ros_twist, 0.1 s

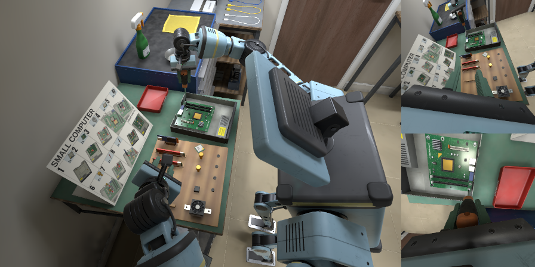R 608 -405 170, -1 3 -100, 96 29 -1, 33. L 529 133 324, 16 -79 -59, -87 17 -47, 35. Base. Camera 365 417 911, 11 -57 -81, -98 -20 0

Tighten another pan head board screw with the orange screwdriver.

right_twist: {linear: {x: 0.004, y: 0.005, z: -0.009}, angular: {x: -0.04, y: -0.02, z: 1.77}}
right_gripper: {position: 0.000}
left_twist: {linear: {x: 0.000, y: 0.000, z: 0.000}, angular: {x: 0.00, y: 0.00, z: 0.00}}
left_gripper: {position: 0.035}
cmd_vel: {linear: {x: 0.000, y: 0.000}, angular: {z: 0.00}}
